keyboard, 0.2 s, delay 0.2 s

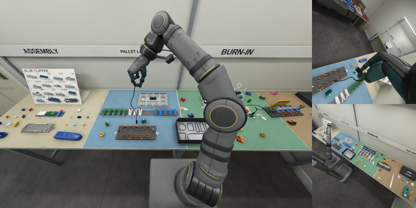R -73 271 358, -4 100 7, -90 0 -43, 0, tips 12 31 104, 13 49 105, 6 38 53. Base. Head 0 48. Camera 699, 0 74 67, 100 0 0

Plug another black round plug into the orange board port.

> r1
